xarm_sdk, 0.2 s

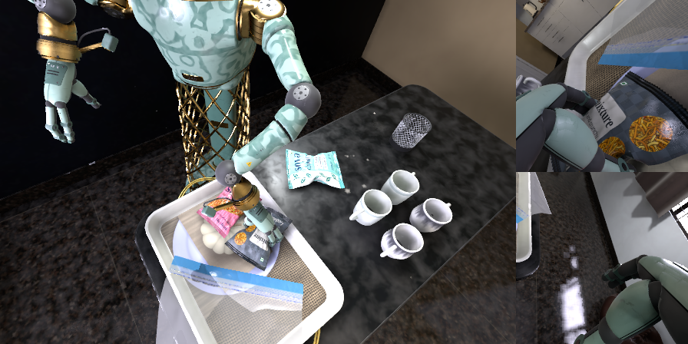R 389 -136 237, 0 0 -100, 100 0 0, 81, tips 13 -10 103, 18 89 104, 3 90 105. L 463 270 17, 1 2 -100, -37 -93 -2, 62, tips 13 -1 105, 18 -75 105, 4 -75 105. Camera 694 272 640, -55 -6 -83, -20 98 6
right.set_servo_cartesian([389.5, -135.8, 236.8, -179.9, 0.1, 90.0])
right.set_gripper_position(850)
right.move_thumb(12.6, -10.3, 103.3)
right.move_index(17.8, 89.0, 104.3)
right.move_middle(3.4, 89.6, 105.3)
left.set_servo_cartesian([463.0, 269.8, 17.2, -178.6, -0.2, -21.4])
left.set_gripper_position(649)
left.move_thumb(12.9, -0.8, 105.0)
left.move_index(17.6, -75.2, 105.1)
left.move_middle(3.7, -74.7, 105.2)

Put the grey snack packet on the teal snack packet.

right.set_servo_cartesian([389.4, -135.7, 236.8, -179.9, 0.1, 90.0])
left.set_servo_cartesian([462.8, 270.1, 17.5, -178.6, -0.2, -21.4])
left.set_gripper_position(601)
left.move_thumb(12.5, -2.5, 104.3)
left.move_index(17.6, -69.2, 105.1)
left.move_middle(3.7, -71.7, 105.2)
